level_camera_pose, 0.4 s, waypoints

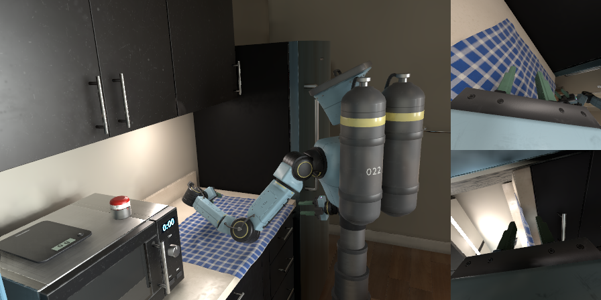R 334 766 1639, -87 16 47, 15 99 -6, 40. L -93 670 1606, 44 40 80, 80 -58 -15, 41. Camera 1678, -2 26 97, 100 7 0
R583691660413516547515599494040 L477667651544540580580442485041

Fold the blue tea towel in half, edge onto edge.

R584691660 L481662611540527588570430489041
